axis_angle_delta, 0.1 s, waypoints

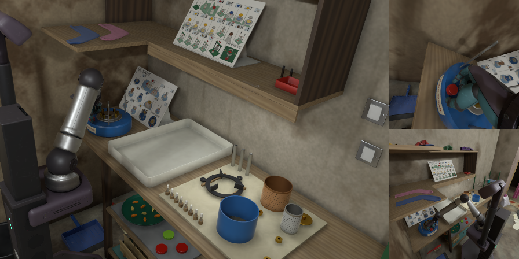R 427 490 88, 0 0 -100, 44 90 0, 26, tips 15 18 124, 15 75 126, 6 43 74, -10 40 66, -21 39 60. Base. Camera -363 -1188 1008, 61 64 -46, 75 -65 9

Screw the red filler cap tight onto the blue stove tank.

position: 0.0 0.0 0.0; rotation: 0.03 0.05 -1.00 0.8; gripper: 1.7; thumb: 0.0 0.5 0.0; index: 0.0 -0.7 0.0; middle: 0.0 0.0 -0.1; ring: 0.0 0.0 0.0; little: -0.1 0.0 -0.2
base: -0.1 -0.1 0.0
